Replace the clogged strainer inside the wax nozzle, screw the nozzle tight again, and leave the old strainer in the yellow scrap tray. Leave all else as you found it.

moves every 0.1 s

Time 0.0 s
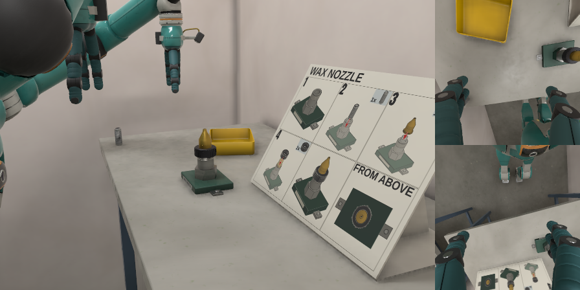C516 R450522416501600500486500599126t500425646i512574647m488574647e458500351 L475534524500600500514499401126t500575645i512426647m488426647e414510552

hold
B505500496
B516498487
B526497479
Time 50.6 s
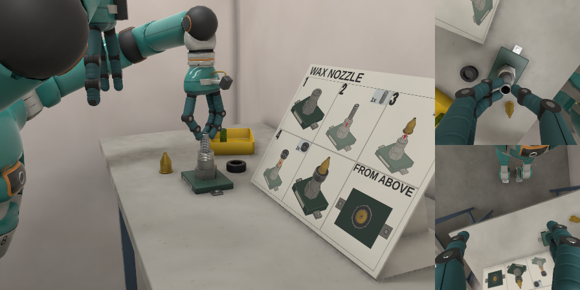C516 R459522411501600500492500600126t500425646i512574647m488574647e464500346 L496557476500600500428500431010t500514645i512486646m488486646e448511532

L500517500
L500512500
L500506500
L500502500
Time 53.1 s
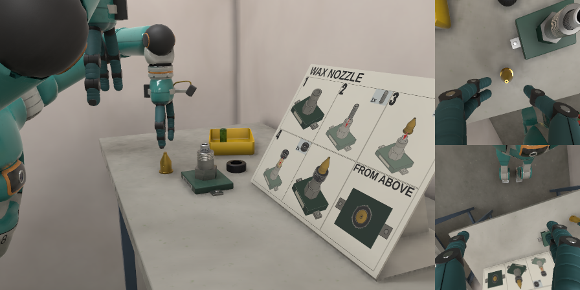C516 R459522411501600500492500600126t500425646i512574647m488574647e464500346 L470565497500600499499499400053t500536645i512465647m488465646e423512555

L500505500
hold
hold
hold
L501510500t500492500i500508500m500508500
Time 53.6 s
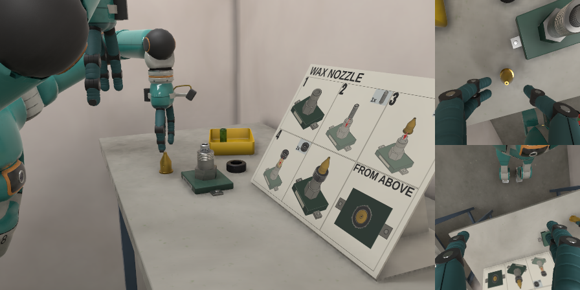C516 R459522411501600500492500600126t500425646i512574647m488574647e464500346 L470567498500600500498500400053t500536645i512465647m488465646e423512555

L501521499t500488500i500512500m500512500
L500526499t500488500i500512500m500512500
L500524500t500488500i500512500m500512500e501505501
L500519500e501502500
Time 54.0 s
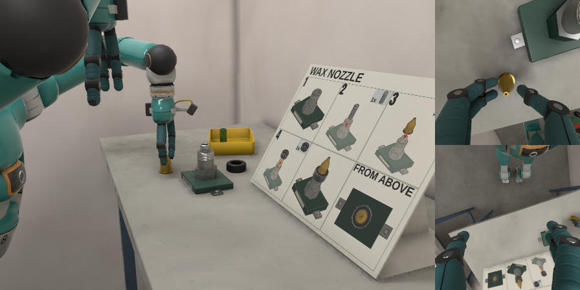C516 R459522412501600500492500600126t500425646i512574647m488574647e464500346 L470577497499600500498500400029t500523646i512477647m488477647e424515555

L500513500t500495499i500504499m500503499
L500507500t500491497i500507498m500506498
Lt500486494i500511496m500510496
Lm500511496
Lt500486494i500511496m500511496
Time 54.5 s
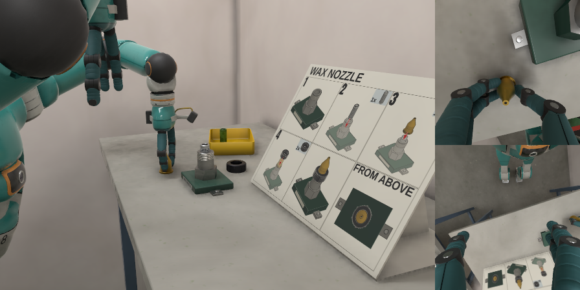C516 R459522411501600500492500600126t500425646i512574647m488574647e464500346 L471580497500600500498500400020t500518645i512481646m488481646e424516555

Lt500486495m500511497
L500498500
L500490500
L501479499
L503465498
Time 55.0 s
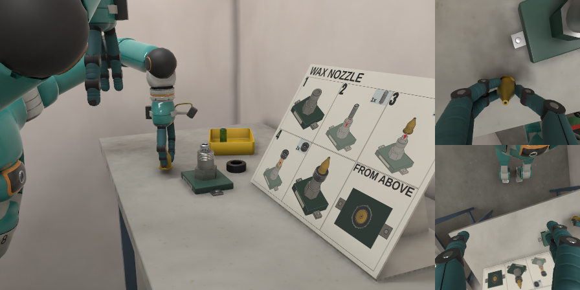C516 R459522412501600500492500600126t500425646i512574647m488574647e464500346 L471576497500600500498500400020t500518645i512481646m488481646e424515555

L506455496
L511454490501500500500
L517459485
L525472480e524486477
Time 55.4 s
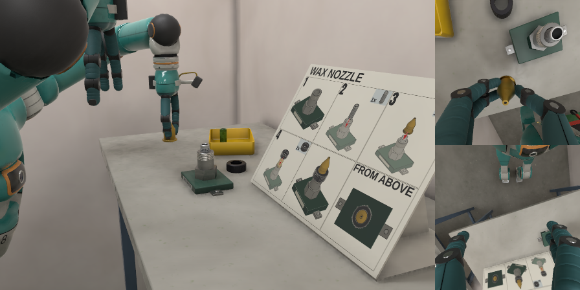C516 R459521412501600500492501600126t500425646i512574647m488574647e464500346 L475557493500600500498500400020t500518645i512481646m488481646e429509550

L531486475
L535495470
L537499468
L531503474
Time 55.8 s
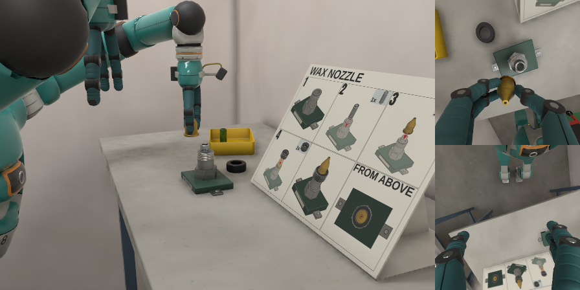C516 R459522412501600499492501600126t500425646i512574647m488574647e464500346 L490553481499600500498500400020t500518645i512481646m488481646e443507536

L521505483
L511504491
L504501497
hold
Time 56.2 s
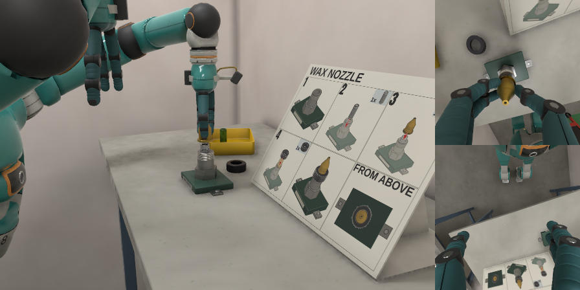C516 R459522412501600500492501600126t500425646i512574647m488574647e464500346 L496555476499600500498500400020t500518645i512481646m488481646e448507531

L500499500500500499500
hold
hold
L499507500
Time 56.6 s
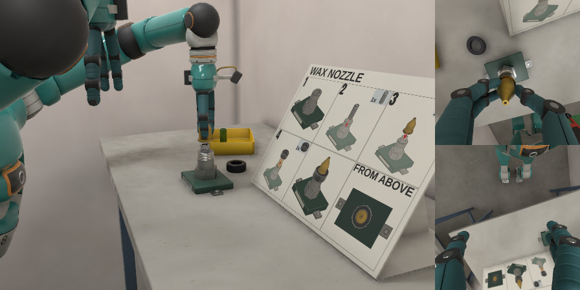C516 R459522412501600500492500600126t500425646i512574647m488574647e464500346 L497554476500600500498500400020t500518645i512481646m488481646e448507531

L499514500
L500516501
L500513500
L499507500
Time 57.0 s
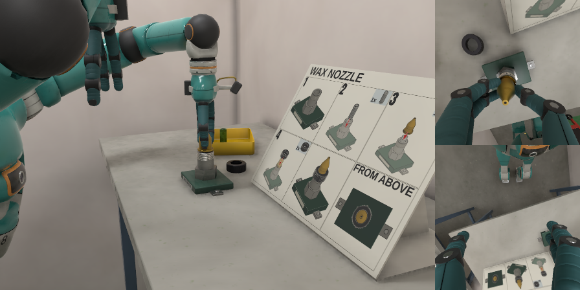C516 R459522412501600500492500600126t500425646i512574647m488574647e464500346 L496561476500600500498500400020t500518645i512481646m488481646e448510532

hold
L500501500
hold
L500502500t500490496i500508497m500509497
L500502500500498500500t500497499i500503499m500503499
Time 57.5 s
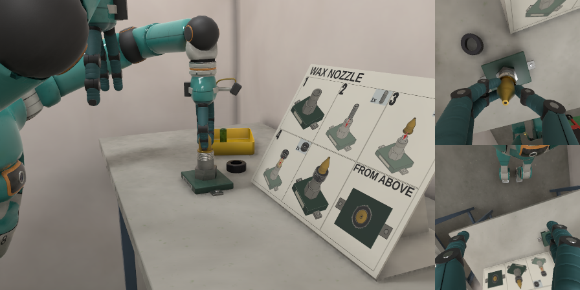C516 R459522411501600500492500600126t500425646i512574647m488574647e464500346 L496561476500600500499500400020t500519645i512481646m488481646e448510532

L500501500500496500500t500501500i500499500m500499500
L500501500500496500500t500502500i500498500m500498500
L500501500500497500500t500503500i500497500m500497500
L500499500500498500500t500504500i500496500m500496500
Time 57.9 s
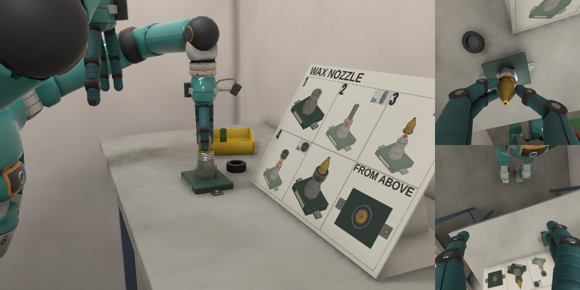C516 R459522411501600500492500600126t500425646i512574647m488574647e464500346 L496561476500600500504500400026t500521645i512479646m488478646e448510532

L500495500500498500500t500513500i500488500m500488500
L500488500t500520500i500480500m500481500
L501481500i500483500
L501478501t500511500m500489500e497489497
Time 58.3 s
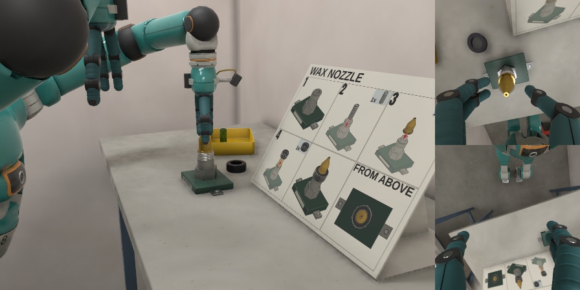C516 R459521412501600500492500600126t500425646i512574647m488574647e464500346 L497555476500600500505500400061t500540645i512461646m488462646e448508531

L503480503e497489497
L509488511
L516498519
L523507528500499500500
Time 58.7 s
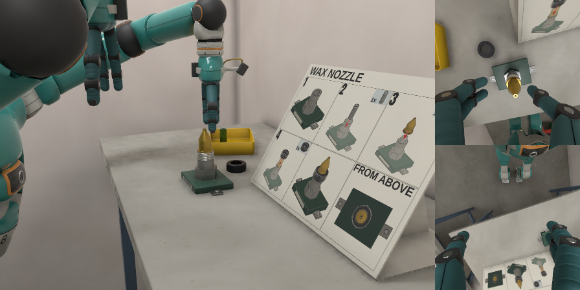C516 R459522411501600500492500600126t500425646i512574647m488574647e464500346 L502551482500600500505500400066t500542645i512459646m488459646e447506531

L527513533
L527521532
L524527528
L518534521
